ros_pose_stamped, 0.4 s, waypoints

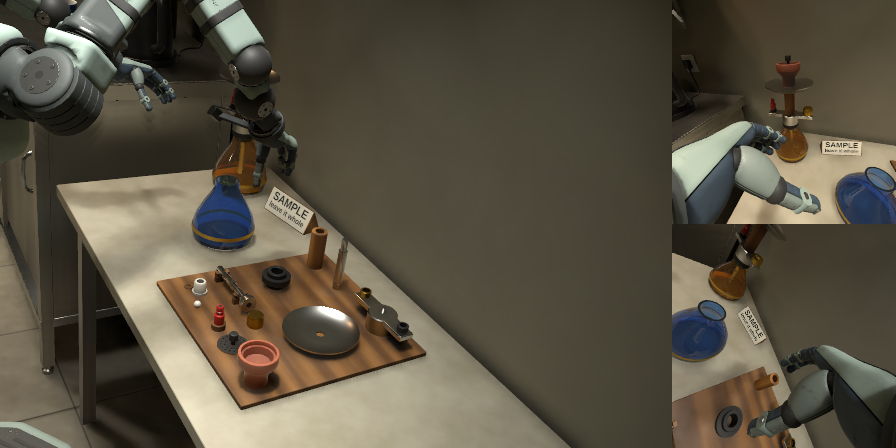R 432 -400 236, 0 0 -100, 98 -17 0, 75, tips 13 -4 105, 20 82 105, 5 84 105, -9 33 55. L 552 -64 262, 3 -70 -72, -100 -5 0, 75, tips 13 4 105, 18 -83 105, 3 -84 105, -10 -84 102. Base. Camera -751 -937 834, 84 28 -46, 39 -91 15
right_pose: {position: {x: 0.4315, y: -0.4002, z: 0.2358}, orientation: {x: -0.766, y: -0.643, z: 0.000, w: 0.002}}
right_gripper: {position: 0.0747}
right_thumb: {thumb_x: 0.0128, thumb_y: -0.0043, thumb_z: 0.1047}
right_index: {index_x: 0.0197, index_y: 0.0825, index_z: 0.1054}
right_middle: {middle_x: 0.0051, middle_y: 0.0836, middle_z: 0.1052}
right_ring: {ring_x: -0.0086, ring_y: 0.0333, ring_z: 0.0555}
left_pose: {position: {x: 0.5517, y: -0.0637, z: 0.2622}, orientation: {x: 0.672, y: -0.637, z: 0.272, w: 0.261}}
left_gripper: {position: 0.0753}
left_thumb: {thumb_x: 0.0127, thumb_y: 0.0045, thumb_z: 0.1047}
left_index: {index_x: 0.0177, index_y: -0.0828, index_z: 0.1054}
left_middle: {middle_x: 0.0034, middle_y: -0.0840, middle_z: 0.1052}
left_ring: {ring_x: -0.0105, ring_y: -0.0844, ring_z: 0.1021}
base: {forward: 0.0000, left: 0.0000, turn_left: 0.000}

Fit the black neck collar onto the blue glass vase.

right_pose: {position: {x: 0.4241, y: -0.4346, z: 0.1357}, orientation: {x: -0.806, y: -0.592, z: 0.002, w: 0.000}}
right_gripper: {position: 0.0735}
right_thumb: {thumb_x: 0.0128, thumb_y: -0.0043, thumb_z: 0.1037}
right_index: {index_x: 0.0197, index_y: 0.0824, index_z: 0.1056}
right_middle: {middle_x: 0.0052, middle_y: 0.0826, middle_z: 0.1052}
right_ring: {ring_x: -0.0086, ring_y: 0.0344, ring_z: 0.0555}
left_pose: {position: {x: 0.5354, y: -0.1340, z: 0.1698}, orientation: {x: 0.579, y: -0.522, z: 0.463, w: 0.422}}
left_gripper: {position: 0.0759}
left_thumb: {thumb_x: 0.0128, thumb_y: 0.0053, thumb_z: 0.1044}
left_index: {index_x: 0.0177, index_y: -0.0830, index_z: 0.1053}
left_middle: {middle_x: 0.0034, middle_y: -0.0833, middle_z: 0.1052}
left_ring: {ring_x: -0.0106, ring_y: -0.0851, ring_z: 0.1021}
base: {forward: 0.0000, left: 0.0002, turn_left: 0.000}
